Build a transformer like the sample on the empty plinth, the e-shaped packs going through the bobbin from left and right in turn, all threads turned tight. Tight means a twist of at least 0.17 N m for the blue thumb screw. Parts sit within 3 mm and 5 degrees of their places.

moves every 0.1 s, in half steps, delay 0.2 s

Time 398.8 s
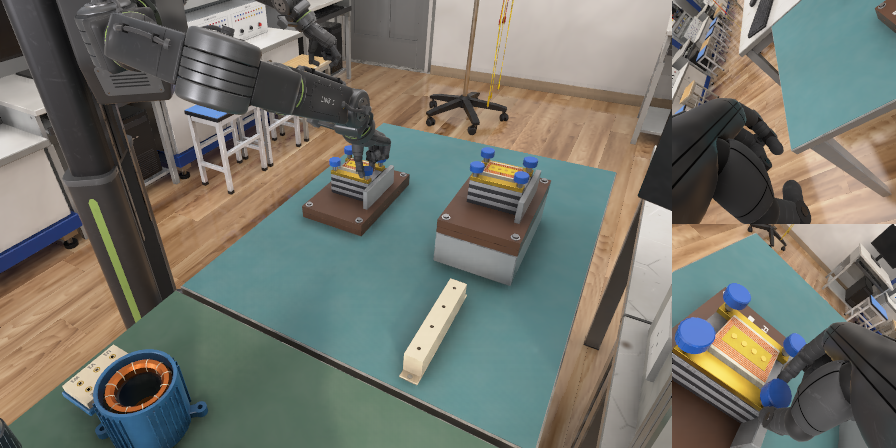C536 R511632473499600501556500583014t513521604i512560606m506537559r492534554l482532549e459554399 L488614589500600500404500528016t514480590i514441592m505464562r492466555l482467550e403555635

Rt487506500i511494500
Rt495508499i506492499
Rt505512499i498488498
Rt512517497i492483495
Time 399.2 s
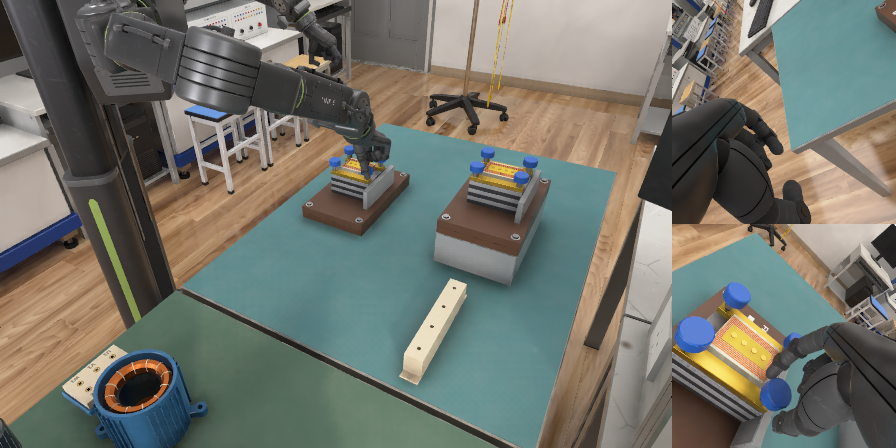C536 R511632473499600501556500583009t498524604i526555606m506537559r492534554l482532549e459554399 L488615588500600500404500528016t514480590i514441592m505464562r492466555l482467550e403555635

Rt513517497i491482494
Rt514510498i493486495
Ri494486494
Rt514512496
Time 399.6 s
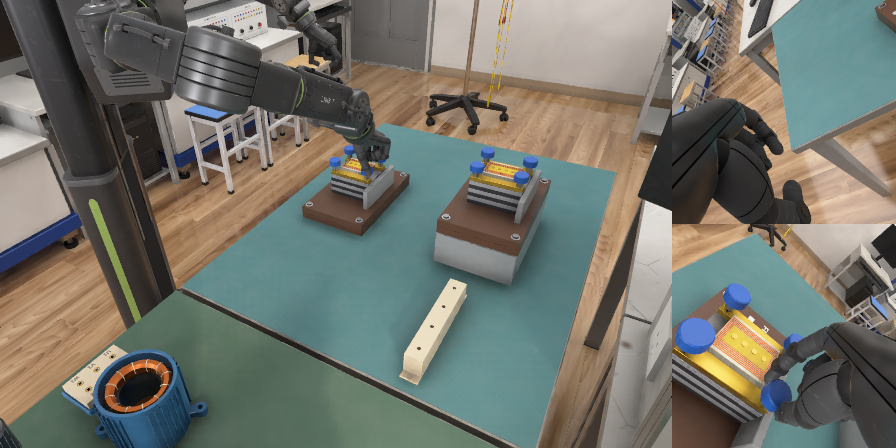C536 R511632473499600501556500583001t501530604i523551606m506537559r492534554l482532549e459554399 L487614589500600500404500528016t514480590i514441592m505464562r492466555l482467550e403555635

Rt513514495i494485493
Rt513516494i495484493
Rt512517493i496482493
Ri497481493
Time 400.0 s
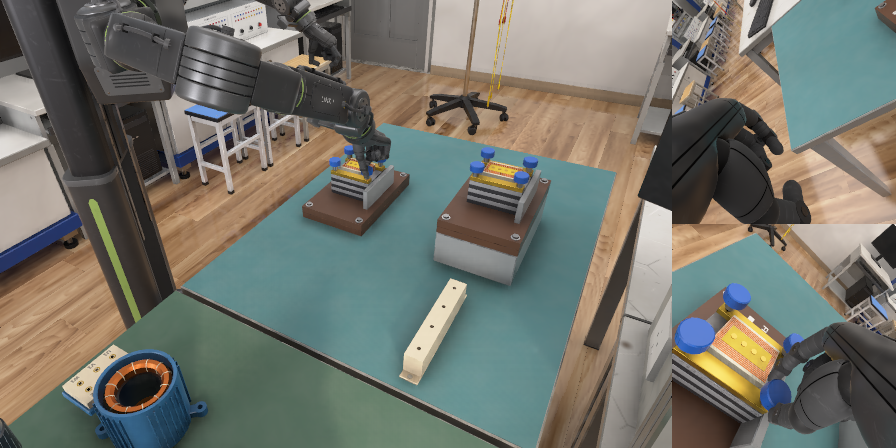C536 R511632473499600501556500583006t507527605i519555606m506537559r492534554l482532549e459554399 L488615589500600500404500528016t514480590i514441592m505464562r492466555l482467550e403555635

hold
Rt507520492
Rt499498500i499502500
Rt498495500i500504500
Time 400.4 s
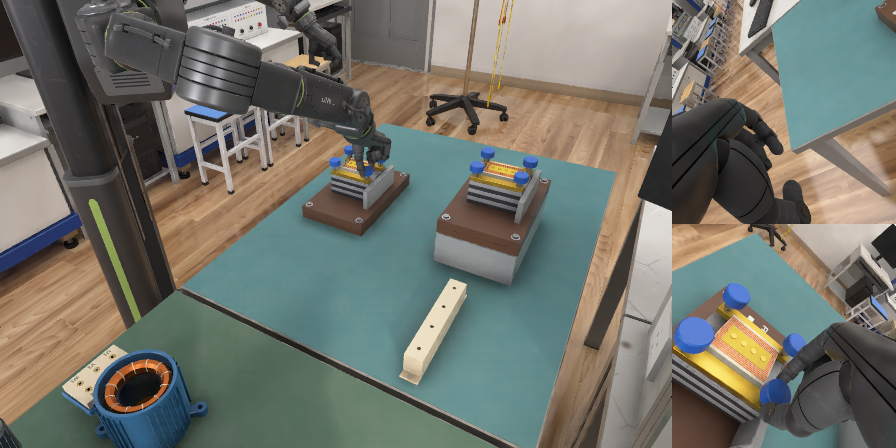C536 R511632473499600501556500583009t514525605i512556606m506537559r492534554l482532549e460554399 L488615589500600500404500528016t514480590i514441592m505464562r492466555l482467550e403555635

Rt497495500i502504500
Rt493497500i507501500
Rt488502500i511497500
Rt486506500i512494500
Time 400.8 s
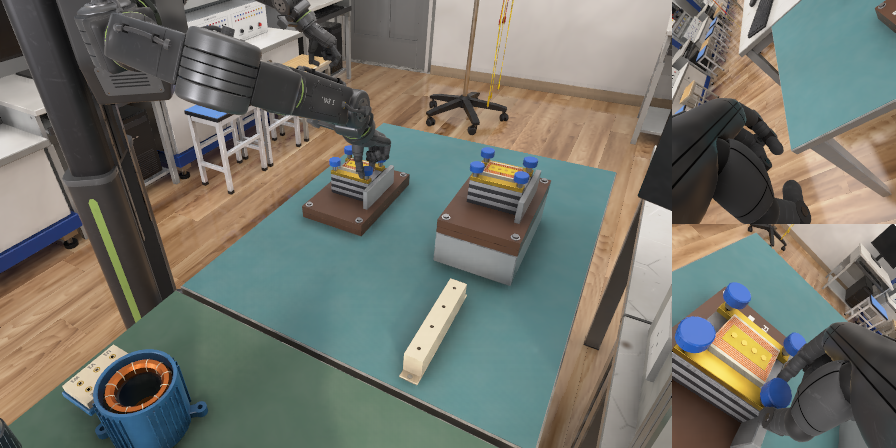C536 R511632473499600501556500583015t512521605i513560606m506537559r492534554l482532549e459554399 L488614588500600500404500528016t514480590i514441592m505464562r492466555l482467550e403555635

Rt491508499i508493499
Rt501511499i501490498
Rt510515498i494485496
Rt513517497i491482494
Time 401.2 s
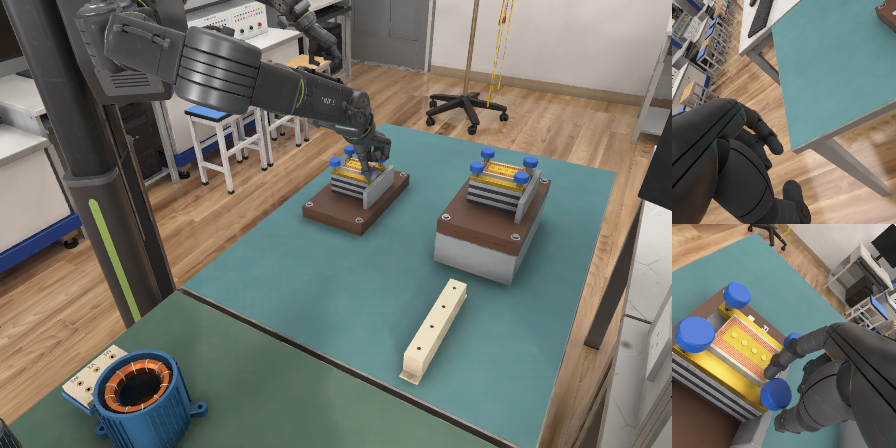C536 R511632473499600501556500583006t498526604i527554606m506537559r492534554l482532549e459554399 L488615589500600500404500528016t514480590i514441592m505464562r492466555l482467550e403555635

Rt515511498i492486495
hold
Rt515512496
Rt514514495i494485493
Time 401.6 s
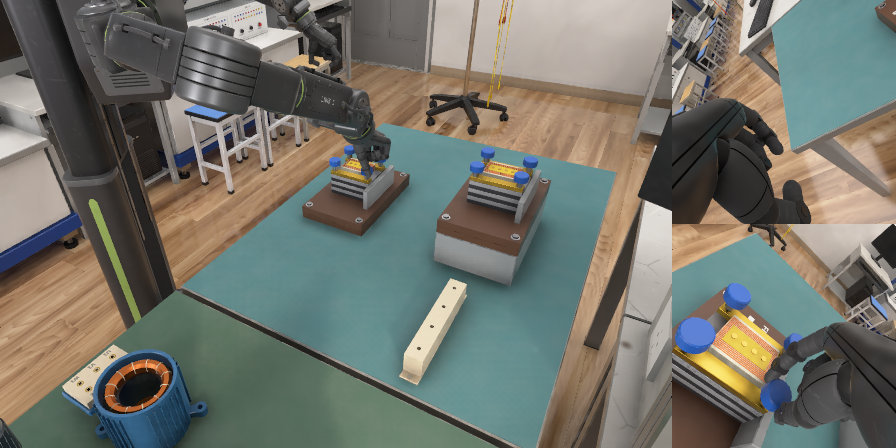C536 R511632473499600501556500583003t502529605i523552606m506537559r492534554l482532549e459554399 L488615589500600500404500528016t514480590i514441592m505464562r492466555l482467550e403555635

Rt514516494i495484493
Ri495483493
Rt511519493
Rt510519492i497481493
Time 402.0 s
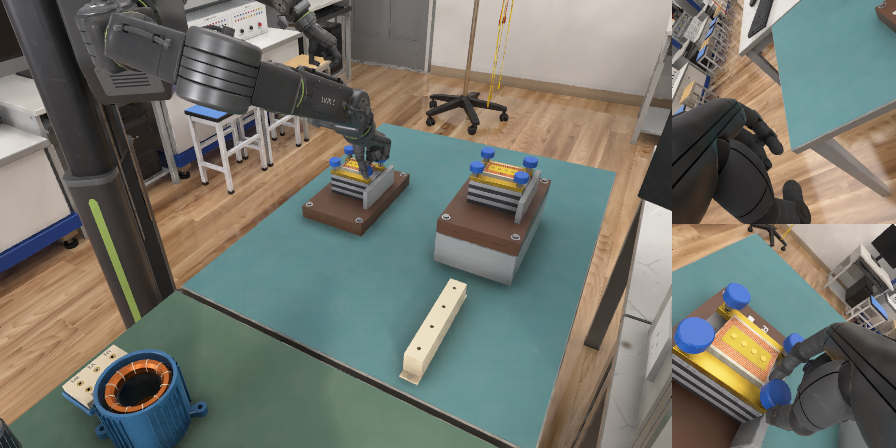C536 R511632473499600501556500583008t508525605i520555606m506537559r492534554l482532549e459554399 L488615589500600500404500528016t514480590i514441592m505464562r492466555l482467550e403555635

Rt508520492
Rt501499499i497501499
Rt500496500i498504500
Rt499495500i499504500
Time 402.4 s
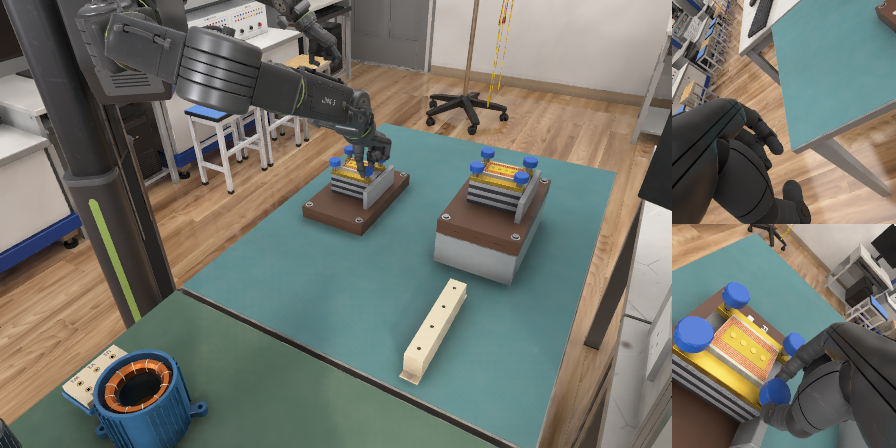C536 R511632473499600501556500583009t513525604i515556606m506537559r492534554l482532549e459554399 L488615589500600500404500528016t514480590i514441592m505464562r492466555l482467550e403555635

Rt495497500i503502500
Rt490500500i509499500
Rt487505500i513495500
Rt488507500i511494500
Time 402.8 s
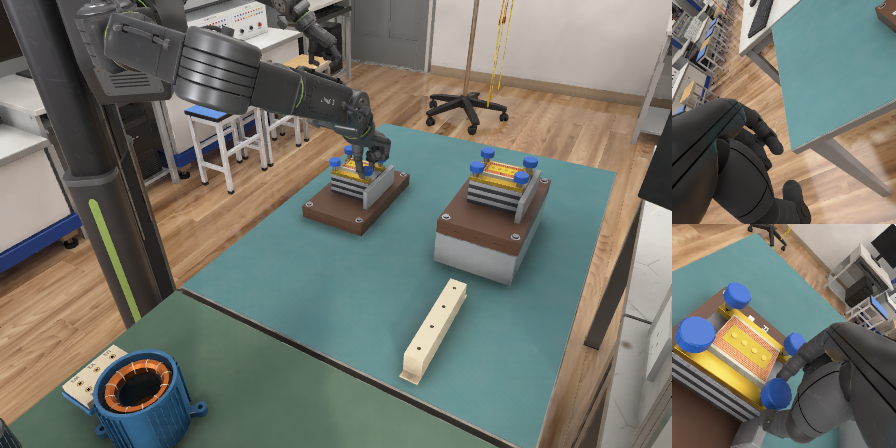C536 R511632473499600501556500583016t510520604i515560606m506537559r492534554l482532549e459554399 L488614589500600500404500528016t514480590i514441592m505464562r492466555l482467550e403555635

Rt497509500i504492499
Rt507514498i496487497
Rt513518496i491482494
Rt515511498i492485495
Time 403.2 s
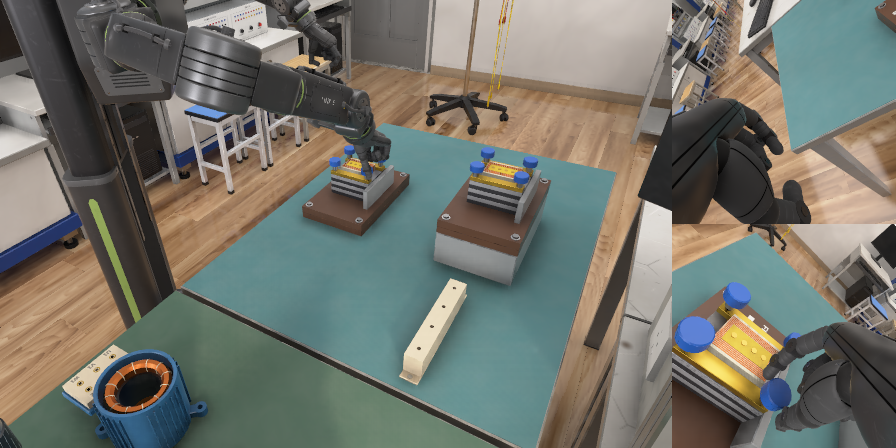C536 R511632473499600501556500583004t499528605i526552605m506537559r492534554l482532549e459554399 L488615588500600500404500528016t514480590i514441592m505464562r492466555l482467550e403555635

Rt515511498i493486495
hold
Rt514514496
Rt513516494i495484493
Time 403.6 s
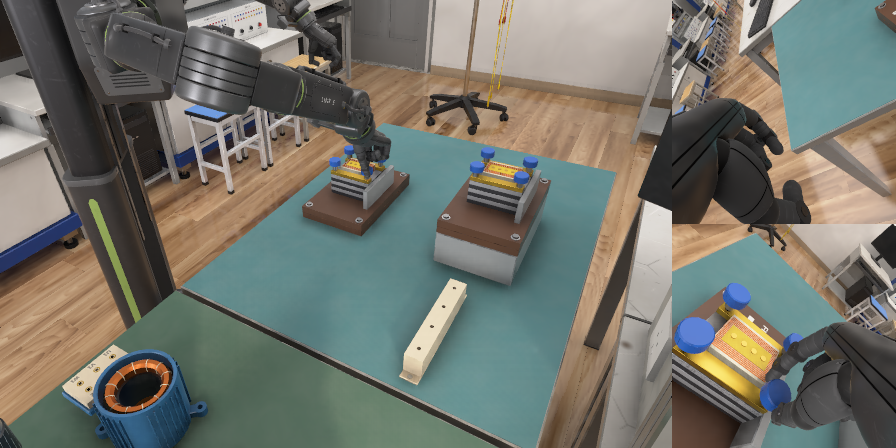C536 R511632473499600501556500583004t504528605i522553606m506537559r492534554l482532549e459554399 L488615589500600500404500528016t514480590i514441592m505464562r492466555l482467550e403555635

Rt513517493
Ri494482493
Rt511518493
hold
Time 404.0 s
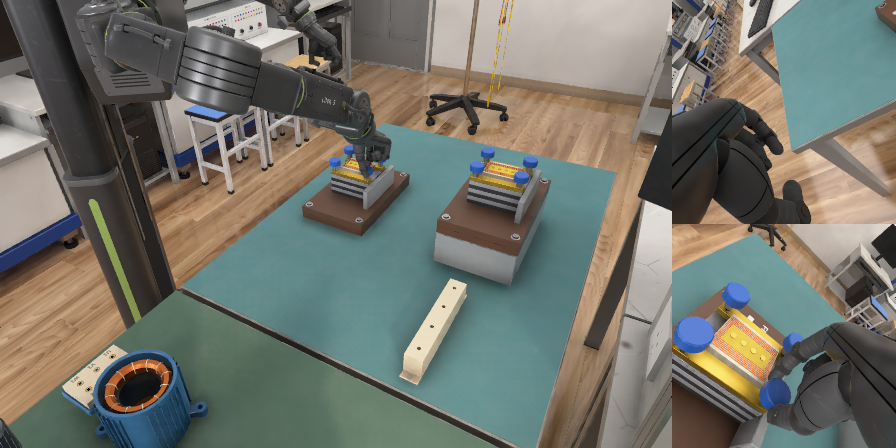C536 R511632473499600501556500583007t507526605i520555606m506537559r492534554l482532549e459554399 L488615589500600500404500528016t514480590i514441592m505464562r492466555l482467550e403555635

Rt502500499i499500499
Rt499497499i500502499
Rt499495500i500504500
Rt497497500i502503500
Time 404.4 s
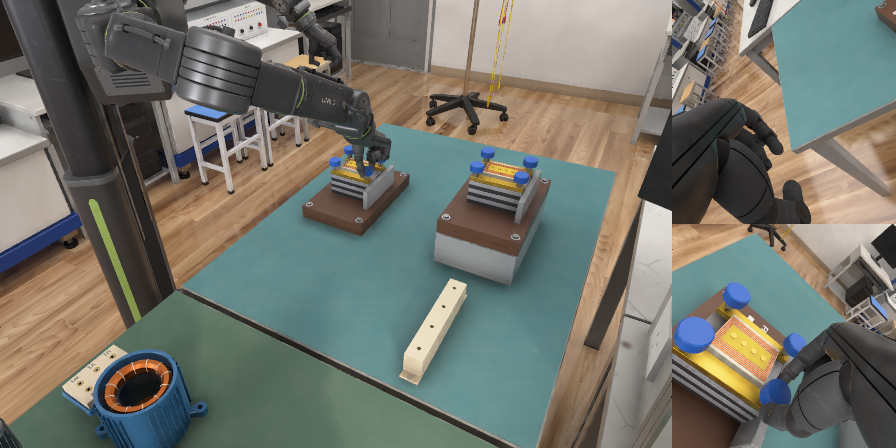C536 R511632473499600501556500583011t513523605i512557606m506537559r492534554l482532549e459554399 L488615589500600500404500528016t514480590i514441592m505464562r492466555l482467550e403555635

Rt492499500i507500500
Rt488503500i512497500
Rt487506500i512494500
Rt493508500i507493500
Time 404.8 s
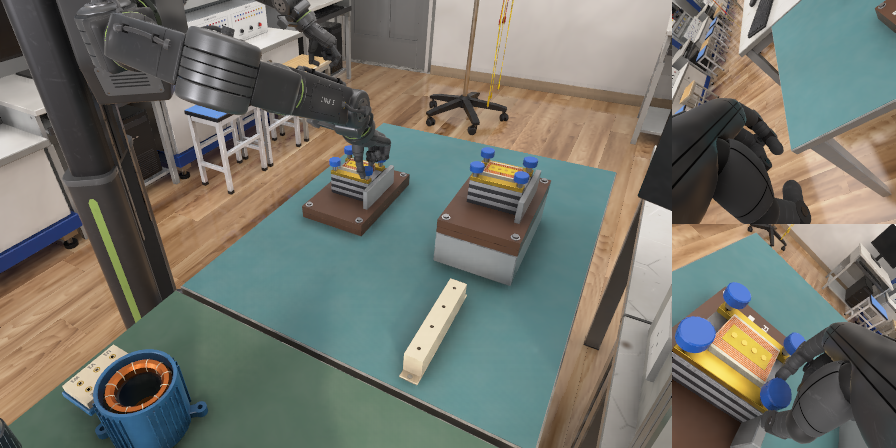C536 R511632473499600501556500583015t508520604i517560606m506537559r492534554l482532549e459554399 L488614588500600500404500528016t514480590i514441592m505464562r492466555l482467550e403555635

R497500500t502512499i499489498
Rt511516497i493484495
Rt514517496i492482493
Rt515511498i493486495
